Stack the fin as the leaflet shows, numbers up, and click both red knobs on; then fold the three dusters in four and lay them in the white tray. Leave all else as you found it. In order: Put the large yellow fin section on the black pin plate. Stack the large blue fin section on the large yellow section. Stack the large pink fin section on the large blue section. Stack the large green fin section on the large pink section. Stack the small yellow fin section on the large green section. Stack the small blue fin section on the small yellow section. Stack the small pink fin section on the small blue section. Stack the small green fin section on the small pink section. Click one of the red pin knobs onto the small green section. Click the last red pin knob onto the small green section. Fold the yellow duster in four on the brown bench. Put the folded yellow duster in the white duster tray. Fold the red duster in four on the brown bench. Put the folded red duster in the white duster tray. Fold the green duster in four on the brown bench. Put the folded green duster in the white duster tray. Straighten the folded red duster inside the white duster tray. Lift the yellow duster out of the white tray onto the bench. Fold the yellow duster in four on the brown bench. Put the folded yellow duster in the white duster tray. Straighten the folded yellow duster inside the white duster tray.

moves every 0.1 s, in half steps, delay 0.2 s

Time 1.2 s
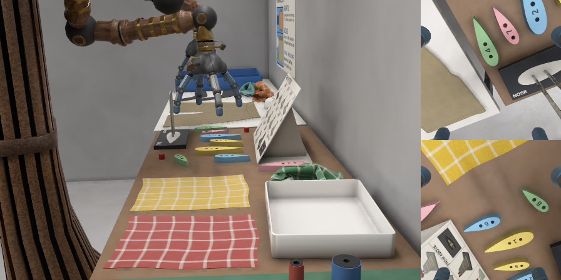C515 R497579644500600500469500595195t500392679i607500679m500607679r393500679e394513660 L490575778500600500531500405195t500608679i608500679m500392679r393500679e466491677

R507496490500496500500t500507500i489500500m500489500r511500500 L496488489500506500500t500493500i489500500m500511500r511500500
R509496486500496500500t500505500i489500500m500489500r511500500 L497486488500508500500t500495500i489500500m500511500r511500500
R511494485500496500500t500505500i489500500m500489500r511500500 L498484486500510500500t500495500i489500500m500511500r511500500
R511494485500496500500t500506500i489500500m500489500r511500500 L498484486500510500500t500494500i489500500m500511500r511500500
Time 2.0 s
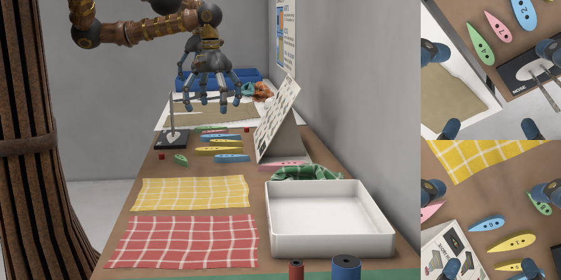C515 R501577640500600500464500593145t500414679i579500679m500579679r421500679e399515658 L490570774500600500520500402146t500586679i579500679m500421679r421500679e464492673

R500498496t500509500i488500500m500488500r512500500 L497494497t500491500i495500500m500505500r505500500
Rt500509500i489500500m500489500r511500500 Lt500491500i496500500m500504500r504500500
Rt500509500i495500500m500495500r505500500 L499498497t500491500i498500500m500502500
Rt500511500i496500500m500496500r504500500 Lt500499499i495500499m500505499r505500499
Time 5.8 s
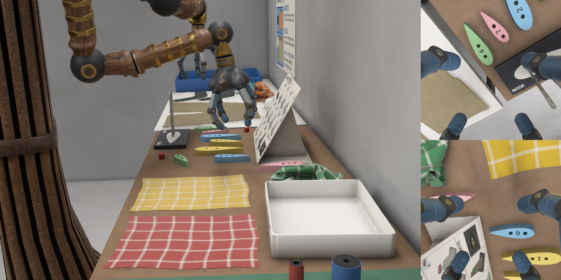C515 R520590634515599503444506583100t500440679i560500679m500560679r440500679e407538617 L489568773500600500518500402111t500566679i565500679m500435679r435500679e463492671

R518510489503492497500e535512430
R519510487503492497500e537510429
R519508487503492499500
R519506487503492499500
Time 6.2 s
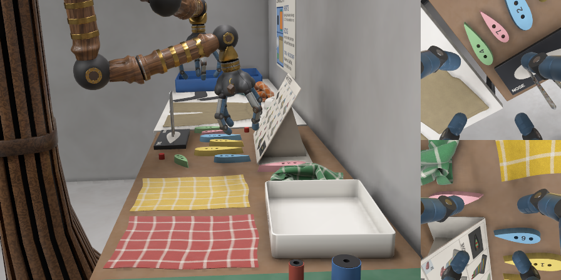C515 R525593632517598506439506579100t500440679i560500679m500560679r440500679e413542603 L489568772500600500518500402111t500566679i565500679m500435679r435500679e463492671

R520504485501492498500
R520502485503492499500
R518502484502492501500
R518500484502492501500
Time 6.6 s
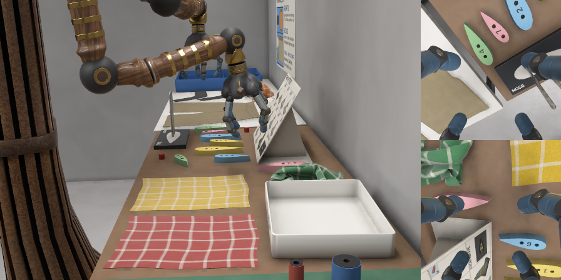C515 R530595630517598507434506575100t500440679i560500679m500560679r440500679e421543588 L489568772500600500518500402111t500566679i565500679m500435679r435500679e463492671

R519498482502492501500e553486434
R519498482501494503500e556480431 L497500501
R517498482500494504500e557478438
R517496482500494504500e555478444
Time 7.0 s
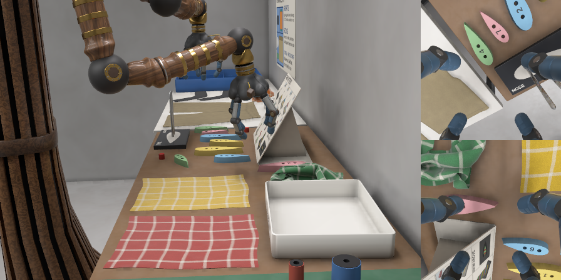C515 R535595626515598508430505571100t500440679i560500679m500560679r440500679e431541574 L489568772500600500518500402111t500566679i565500679m500435679r435500679e463492671

R516494479500496504500e554476446
R516492479498496504500e552472449
R515492478498496504500e552470454
R514490480497496505500e552470458
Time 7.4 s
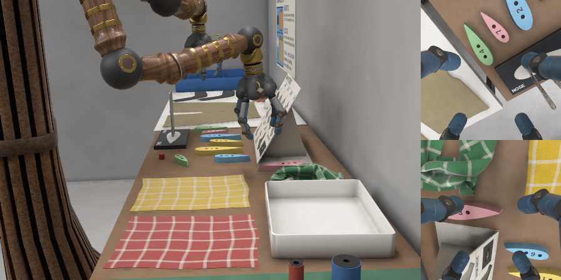C515 R539595621512599508427503569100t500440679i560500679m500560679r440500679e442536562 L490569772500600500518500402111t500566679i565500679m500435679r435500679e463492671

R516488479497498505500e553468463
R516488479497498505500e549468465
R516486481e547468469
R515484483498498504500e544468472
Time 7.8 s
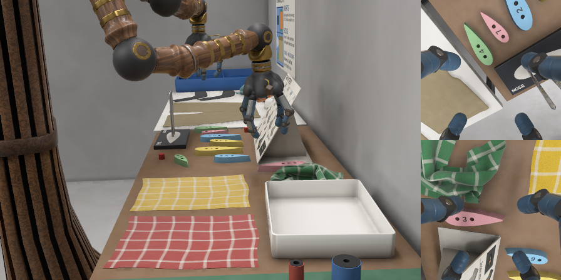C515 R543593616508600506426502567100t500440679i560500679m500560679r440500679e452530552 L490568772500600500518500402111t500566679i565500679m500435679r435500679e463492671

R515484483497500505500e544466476
R514484484e542466480
R514484484498500504500e538468480
R514484484497500503500e538470485
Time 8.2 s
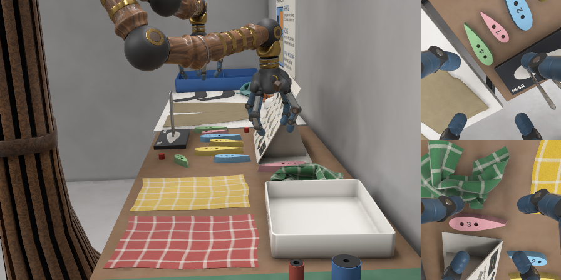C515 R547590612505600504425501566100t500440679i560500679m500560679r440500679e461523545 L490568772500600500518500402111t500566679i565500679m500435679r435500679e463492671

R512484488497500503500e535472485
R510484489e532472488
R510484489499500502500e528474491
R509484491499500502500e528476493
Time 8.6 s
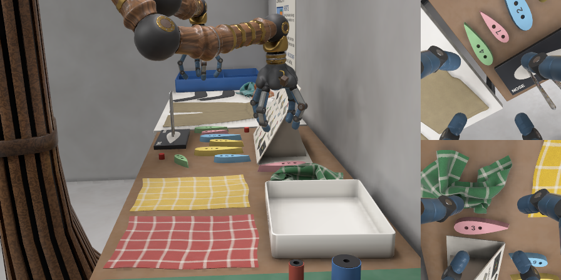C515 R550587609502600502425501566100t500440679i560500679m500560679r440500679e468517541 L490569772500600500518500402111t500566679i565500679m500435679r435500679e463492671

R506486492499500502500e524480496
R506488492499500502500e521482497
R504490495499500502500e520484500
R503492497e517488501
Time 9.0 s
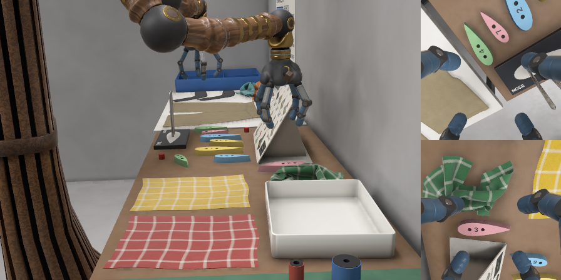C515 R553584606501600501425500567100t500440679i560500679m500560679r440500679e472512538 L490568772500600500518500402111t500566679i565500679m500435679r435500679e463492671

R501492498e514490502
R498494499500502500500
hold
R497498501
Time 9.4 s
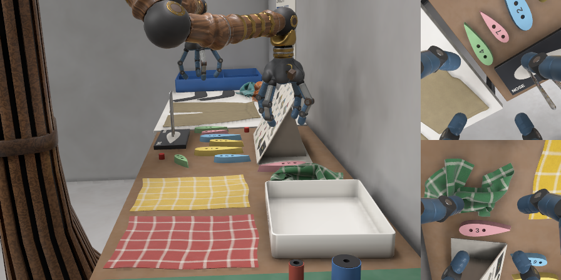C515 R554583606500600500425500567100t500440679i560500679m500560679r440500679e474509537 L490568772500600500518500402111t500566679i565500679m500435679r435500679e463492671

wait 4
R497496503
R496496505
hold
hold
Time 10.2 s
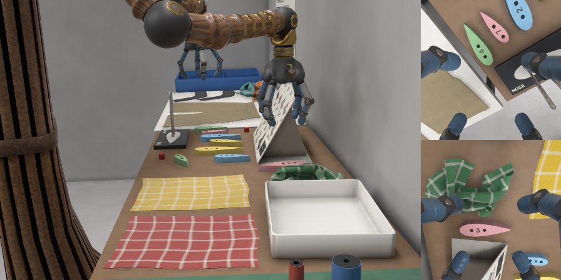C515 R554583606500600501426500567100t500440679i560500679m500560679r440500679e475509537 L490568772500600500518500402111t500566679i565500679m500435679r435500679e463492671

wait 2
L499500502500502500500
L502500501500504500500
L502500501502506501500
L504500502503510499500e490516502
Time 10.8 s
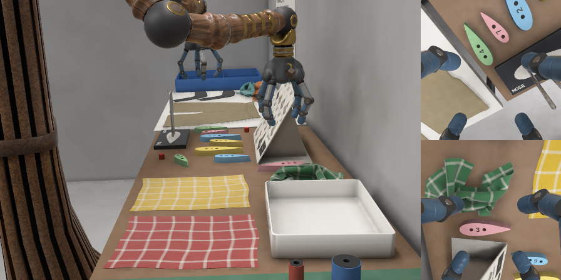C515 R554583606500600501426500567100t500440679i560500679m500560679r440500679e475509537 L490569772500600500517500401111t500566679i565500679m500435679r435500679e463492672

L508502502503512499500e486524502
L511502501503514499500e483526503
L514504498504516500500e479528502
L515504496504518500500e477530503
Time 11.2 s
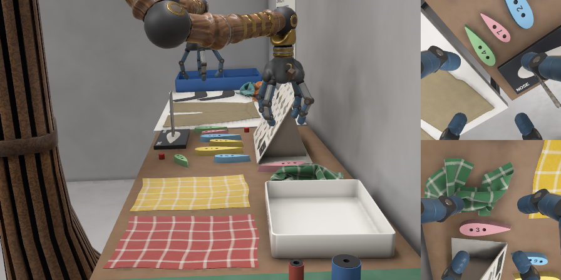C515 R554583606500600501426500567100t500440679i560500679m500560679r440500679e475509537 L491569772500600502510502401111t500566679i565500679m500435679r435500679e461495671

L515504496504520500500e473532505
L517504497505522498500e471536506
L520504496505522498500e469538510
L519502498505522498500e468540516
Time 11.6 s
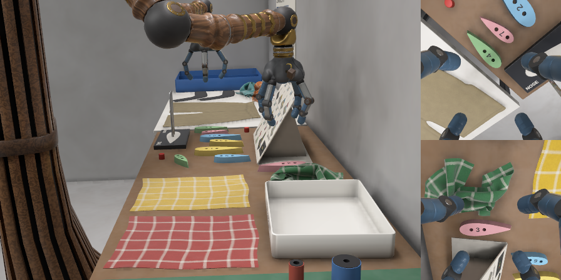C515 R554583606500600501426500567100t500440679i560500679m500560679r440500679e475509537 L495570772500600506496506400111t500566679i565500679m500435679r435500679e456502671

L521498503507520499500e467540520
L521494507508516497500e467540529
L522488510506512496500e466538535
L522486510509510495500e465540539
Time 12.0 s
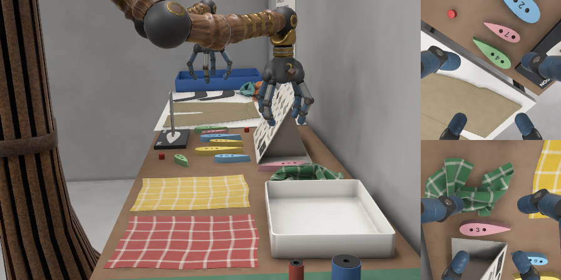C515 R554583606500600501426500567100t500440679i560500679m500560679r440500679e475509537 L501570771501599511480511403111t500566679i565500679m500435679r435500679e448511674

L519490507509510495500e460540539
L516494499506510496500e457538540
L514496493504510495500e458536542
L510496492503508495500e459532541
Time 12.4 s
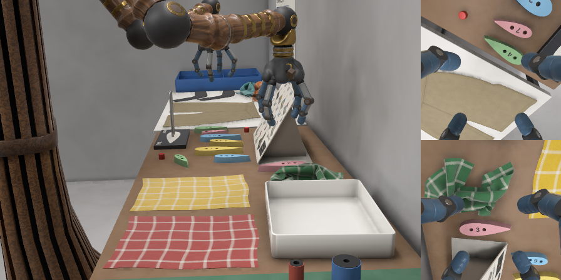C515 R554583606500600501426500567100t500440679i560500679m500560679r440500679e475509537 L506568773504598517471517406111t500566679i565500679m500435679r435500679e439520681

L510496489503506495500e461528541
L507498485501504494500e462526540
L502502481498504495500e464524536
L499508473497504497500e463520533
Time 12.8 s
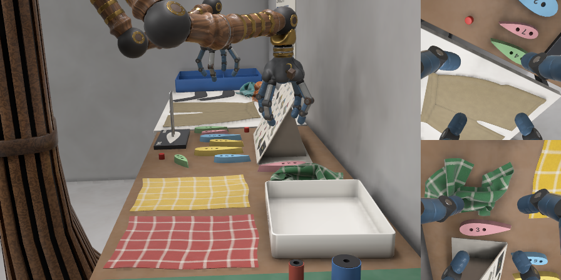C515 R554583606500600501426500567100t500440679i560500679m500560679r440500679e475509537 L510567770507598520466521408111t500566679i565500679m500435679r435500679e429528690

L494514464497504497500e461520528
L488520459495504497500e460518524
L483524455493504501500e461516522
L481528451492506503500e464514521
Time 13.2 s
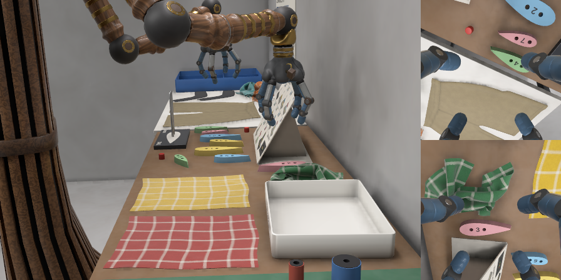C515 R554583606500600501426500567100t500440679i560500679m500560679r440500679e475509537 L510569764510598519464521409111t500566679i565500679m500435679r435500679e419533697

L478532448492506503500e464514516
L476532447489504504500e466512511
L472530447489504504500e469508510
L472530447491504505500e471508506
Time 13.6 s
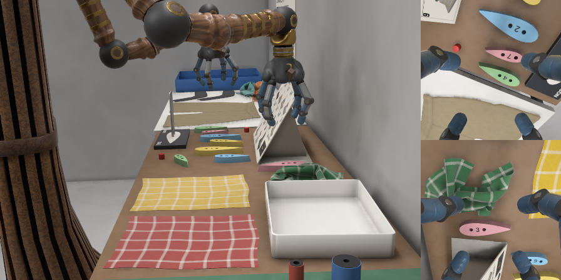C515 R554583606500600501426500567100t500440679i560500679m500560679r440500679e475509537 L506576752508599514460516410111t500566679i565500679m500435679r435500679e409537702

L471528449491504505500e473508505
R497498501 L471526453490504507500e479506503
L474524457491502505500e481504502
L476520462491502505500e484504501
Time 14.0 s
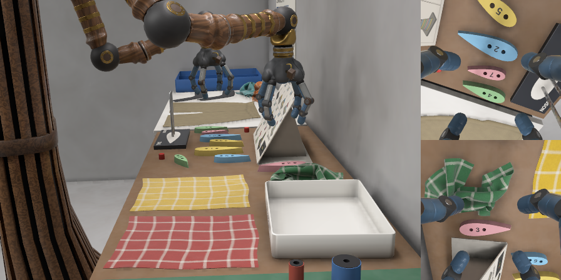C515 R554583606500600501426500567100t500440679i560500679m500560679r440500679e475509537 L500583740505600508457509410111t500566679i565500679m500435679r435500679e401540703

L477516469492502503500e488502501
L482512476495502502500
L486508483497502503500
L490504489
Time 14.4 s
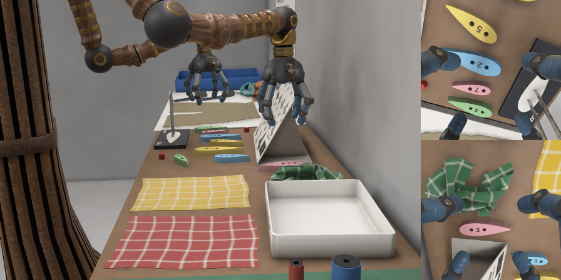C515 R554583606500600501426500567100t500440679i560500679m500560679r440500679e475509537 L495587731501600502455502411111t500566679i565500679m500435679r435500679e395541703

hold
hold
L497500501
hold
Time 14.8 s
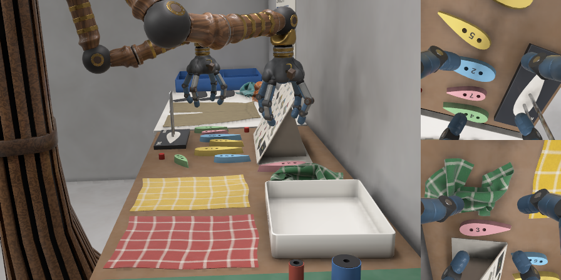C515 R554583606500600501426500567100t500440679i560500679m500560679r440500679e475509537 L493589728500600501454501411111t500566679i565500679m500435679r435500679e394541703

hold
L497500503
hold
L497500503
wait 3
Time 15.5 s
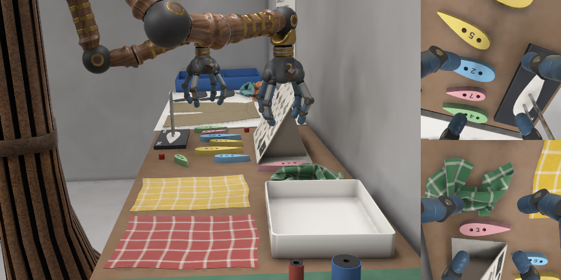C515 R554583606500600501426500567100t500440679i560500679m500560679r440500679e475509537 L493589728500600500454500411111t500566679i565500679m500435679r435500679e394541703

L500498500
L503496497498500499500
L508494493
L512492488499502497500
L518490484498504495500
L522488481498504495500e515496507
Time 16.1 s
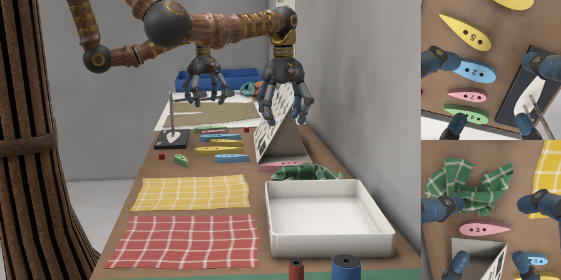C515 R554583606500600501426500567100t500440679i560500679m500560679r440500679e475509537 L494589727500600500454500411111t500566679i565500679m500435679r435500679e395541703

L525486479498504495500e517496510
L529484476499504493500e519496507
L531482470497504492500e520496505
L533480467497504492500e523494508
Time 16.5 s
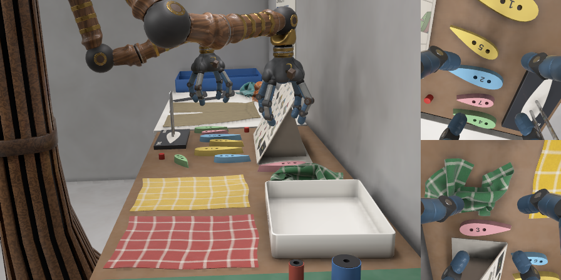C515 R554583606500600501426500567100t500440679i560500679m500560679r440500679e475509537 L500586722504600499452501412111t500566679i565500679m500435679r435500679e397540704

L536478466497506492500e524494509
L536476466497506492500e526494510
L535478463497508492500e525492512
L535476461498508490500e524492515
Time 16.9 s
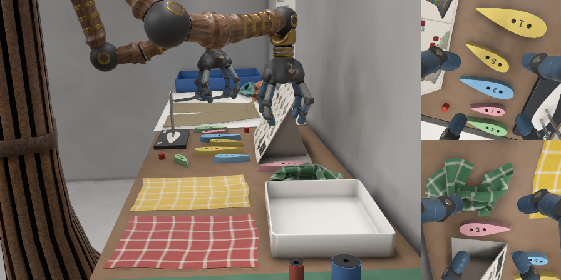C515 R554583606500600501426500567100t500440679i560500679m500560679r440500679e475509537 L508582715509600497449502414111t500566679i565500679m500435679r435500679e401540705

L534476460498508490500e525492518
L531478461497508492500e525490518
L530478463497508492500e526488521
L526480463497508492500e525490522
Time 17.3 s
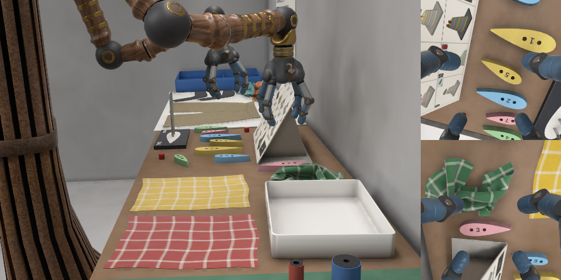C515 R554583606500600501426500567100t500440679i560500679m500560679r440500679e475509537 L517577706515599495444504417111t500566679i565500679m500435679r435500679e406538708

L520484465498508495500e523490526
L518488466500508496500e522488528
L514492469500508496500e520488529
L507498470499508497500e516490532
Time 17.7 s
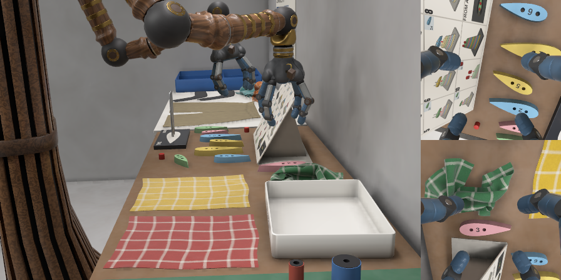C515 R554583606500600501426500567100t500440679i560500679m500560679r440500679e475509537 L523573697519598493439506421111t500566679i565500679m500435679r435500679e411536713

L502500472499508497500e515488534
L497506477500508500500e513488535
L492510483500508500500e512488536
L487516485501508503500e509488537
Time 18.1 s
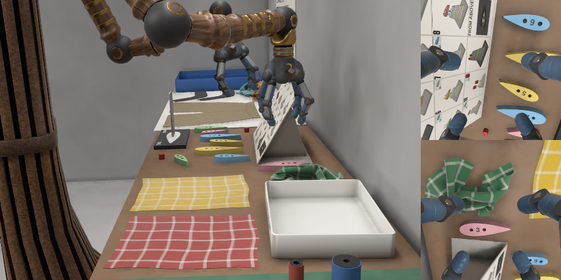C515 R554583606500600501426500567100t500440679i560500679m500560679r440500679e475509537 L526573690521598493435508425111t500566679i565500679m500435679r435500679e414534719

L484520488501506503500e509488537
L477526492502506505500e505488537
L473528496502504505500e505488537
L470532499502504505500e503488537
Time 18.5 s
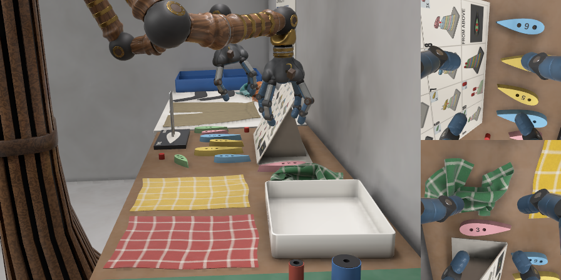C515 R554583606500600501426500567100t500440679i560500679m500560679r440500679e475509537 L524576686519598493431509429111t500566679i565500679m500435679r435500679e415532726

L466534502501504507500e501488536
L464536506503504508500e502486534
L463536509503504508500e501486531
L460534510502502510500e499488530
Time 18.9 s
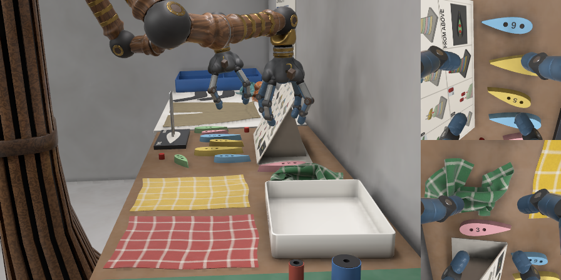C515 R554583606500600501426500567100t500440679i560500679m500560679r440500679e475509537 L518584685515599495428507431111t500566679i565500679m500435679r435500679e414530734

L460534510502500510500e498490528
L462532511503502508500e499490526
L462530511501502507500e498490523
L464528512501500507500e497492521
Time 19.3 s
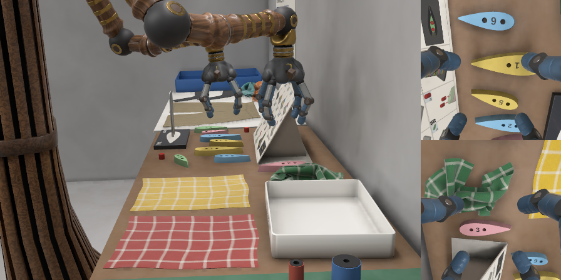C515 R554583606500600501426500567100t500440679i560500679m500560679r440500679e475509537 L509592688509600498427505432111t500566679i565500679m500435679r435500679e412528741

L468524512501500507500e499492517
L471522511501500507500e500494513
L475518511502500505500e501494512
L479514508500500504500e502496510
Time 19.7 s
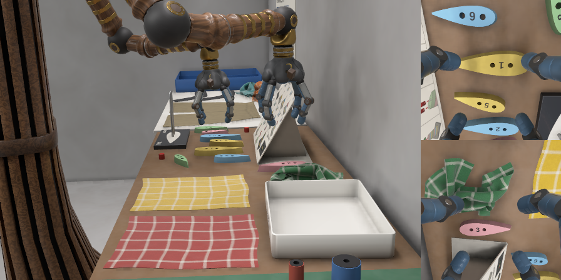C515 R554583606500600501426500567100t500440679i560500679m500560679r440500679e475509537 L502599690504600499426502433111t500566679i565500679m500435679r435500679e410527745

L484508506500500504500e504496506
L489504504e505496503
hold
hold
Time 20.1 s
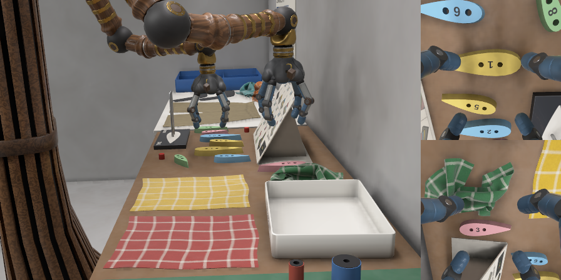C515 R554583606500600501426500567100t500440679i560500679m500560679r440500679e475509537 L497603691500600500426500433111t500566679i565500679m500435679r435500679e409526748

hold
L497502501
L497508501
L497518501
L496528500
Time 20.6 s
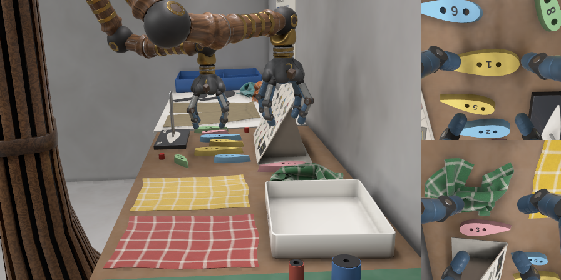C515 R554583606500600501426500567100t500440679i560500679m500560679r440500679e475509537 L497603692500600500426500433111t500566679i565500679m500435679r435500679e409526748

L496538500
L498544499
L498552499
L496558498e506504487
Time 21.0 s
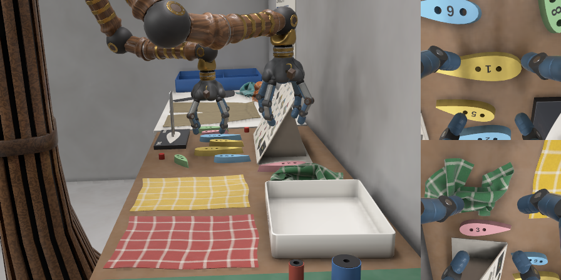C515 R554583606500600501426500567100t500440679i560500679m500560679r440500679e475509537 L497609691500600500426500433111t500566679i565500679m500435679r435500679e409527746

L496554498e505504489
L497548501e504504486
L497540501e504504486
L497530501e504502491
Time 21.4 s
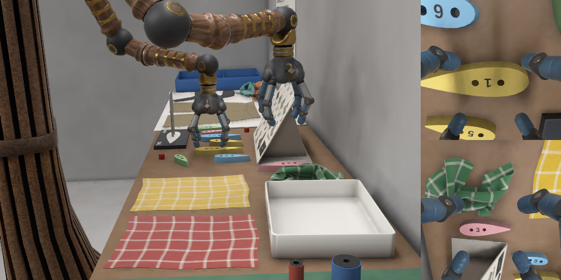C515 R554583606500600501426500567100t500440679i560500679m500560679r440500679e475509537 L497622691499600500426499433111t500566679i565500679m500435679r435500679e409529742

L496518500e503500493
L497510501e502500496
Le503500497
L497500501
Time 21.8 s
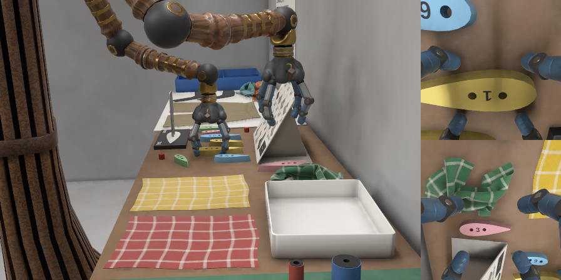C515 R554583606500600501426500567100t500440679i560500679m500560679r440500679e475509537 L497629691499600500426500433111t500566679i565500679m500435679r435500679e410529740

hold
hold
Lt500494500i494500500m500506500r506500500
Lt500489500i489500500m500511500r511500500
Lt500488500i488500500m500512500r512500500
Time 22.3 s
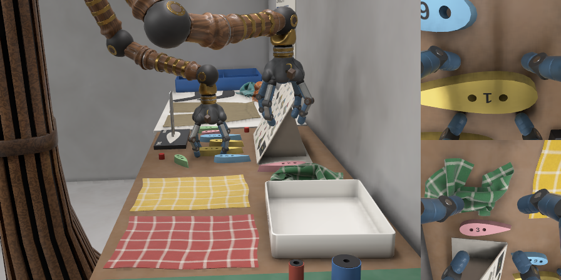C515 R554583606500600501426500567100t500440679i560500679m500560679r440500679e475509537 L497630691500600500426500433111t500566679i565500679m500435679r435500679e410529740

Lt500488500i488500500m500512500r512500500
Lt500488500i488500500m500512500r512500500
Lt500488500i488500500m500512500r512500500
Lt500497499i496500499m500504499r504500499
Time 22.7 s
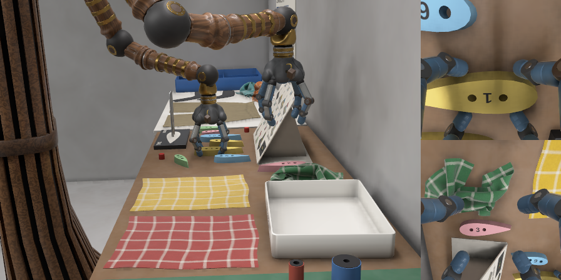C515 R554583606500600501426500567100t500440679i560500679m500560679r440500679e475509537 L497630691500600500426500433083t500551679i552500679m500448679r448500679e410529740

Lt500494497i491500496m500509496r510500496
Lt500488495i483500493m500518493r518501493
Lt500485494i479499492m500521492r522501492
Li481498493m501519493
